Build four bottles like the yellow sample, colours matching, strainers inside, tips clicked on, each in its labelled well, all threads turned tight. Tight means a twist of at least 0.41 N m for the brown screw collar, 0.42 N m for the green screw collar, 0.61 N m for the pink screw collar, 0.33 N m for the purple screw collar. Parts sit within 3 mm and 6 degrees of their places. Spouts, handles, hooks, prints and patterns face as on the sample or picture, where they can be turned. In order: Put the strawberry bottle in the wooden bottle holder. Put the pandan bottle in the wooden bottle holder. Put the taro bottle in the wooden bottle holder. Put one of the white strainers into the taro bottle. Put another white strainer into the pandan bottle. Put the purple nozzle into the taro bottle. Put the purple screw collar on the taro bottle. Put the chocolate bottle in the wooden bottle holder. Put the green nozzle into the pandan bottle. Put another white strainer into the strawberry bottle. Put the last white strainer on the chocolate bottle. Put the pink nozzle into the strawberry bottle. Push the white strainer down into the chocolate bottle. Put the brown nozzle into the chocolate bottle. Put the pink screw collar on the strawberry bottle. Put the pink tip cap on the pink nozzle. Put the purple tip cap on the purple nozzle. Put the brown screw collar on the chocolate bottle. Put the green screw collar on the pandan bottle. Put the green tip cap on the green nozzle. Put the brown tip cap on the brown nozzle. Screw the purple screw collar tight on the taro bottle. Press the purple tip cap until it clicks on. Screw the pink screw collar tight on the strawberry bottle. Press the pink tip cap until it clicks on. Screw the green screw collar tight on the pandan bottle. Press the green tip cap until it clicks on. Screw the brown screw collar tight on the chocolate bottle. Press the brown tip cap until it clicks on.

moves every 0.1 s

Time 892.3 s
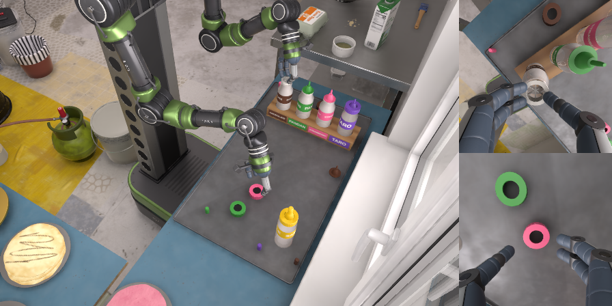C553 R522769418500600500459500591061t500461645i512539647m488538647e437730468 L550738513500600500533500406023t500520645i512480647m488480646e483732566

L499509501
hold
hold
hold
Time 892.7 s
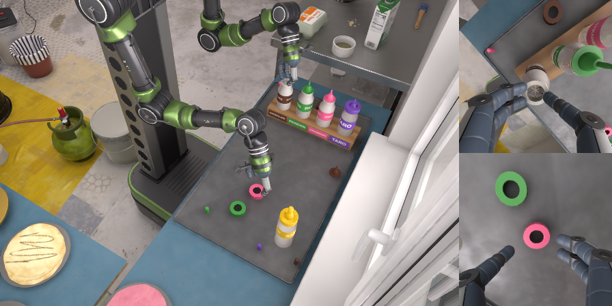C553 R522769418500600500459500591061t500461645i512539647m488538647e437730468 L551741513500600500533500406023t500520644i512480647m488480646e482732566

hold
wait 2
Lt500483493i500514495m500514495
Lt500493497i500506497m500505498
Lt500506501i500495500m500495500
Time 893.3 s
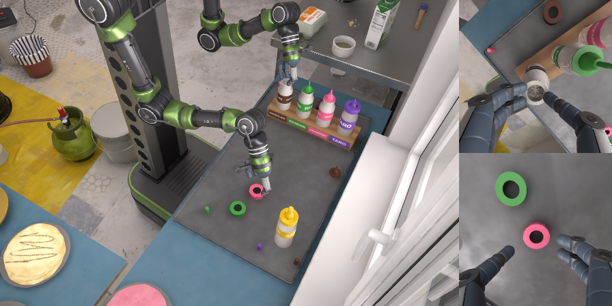C553 R522769418500600500459500591061t500461645i512539647m488538647e437730468 L550741513500600500533500406023t500520644i512480647m488480646e482732566

Lt500510501i500492500m500491500
L499500500500501500500t500512502i500490501m500490501
Lt500507501i500494501m500493501
Lm500498500
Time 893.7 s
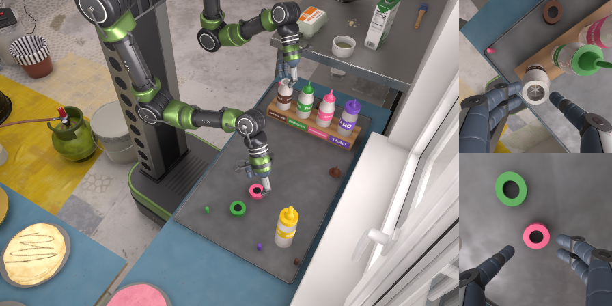C553 R522769418500600500459500591061t500461645i512539647m488538647e437730468 L550741513500600500532500405040t500529646i512472647m488472647e482732566

L499499500
L499497500
L500494499
L503488494500501500500
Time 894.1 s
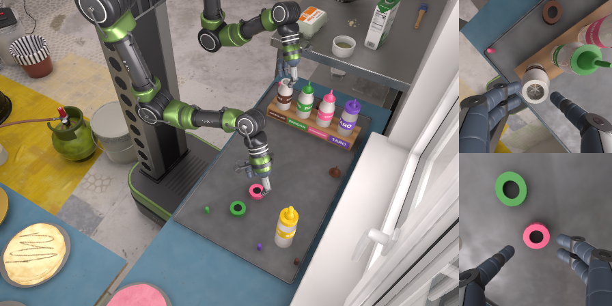C553 R522769418500600500459500591061t500461645i512539647m488538647e437730468 L550740513500600500532500405042t500530646i512471647m488472646e483732566

L508483486500502500500
L515478473500503500500
L521476461500504500500
L527478450499505500500
